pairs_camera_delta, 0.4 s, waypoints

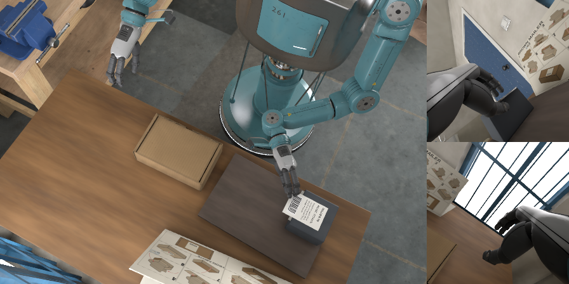R -234 -182 1095, -10 68 72, -46 62 -64, 53, tips 15 13 124, 21 81 125, 4 81 125. L 226 147 1202, 19 96 18, -16 -15 98, 24, tips 15 -27 125, 22 -66 125, 5 -66 125. Base. Camera 1252, 3 -38 -92

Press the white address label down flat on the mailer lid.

R: position x=+0 y=+0 z=+0 grip=+1 thumb thumb_x=+0 thumb_y=-1 thumb_z=+0 index index_x=+0 index_y=+0 index_z=+0 middle middle_x=+0 middle_y=-1 middle_z=+0 | L: position x=+10 y=+11 z=-5 rotation rx=+0.0 ry=-0.5 rz=-1.1 grip=-1 thumb thumb_x=+0 thumb_y=+0 thumb_z=+0 index index_x=+0 index_y=+0 index_z=+0 middle middle_x=+0 middle_y=+0 middle_z=+0 | base forward=+0 left=+0 turn_left=+0.0
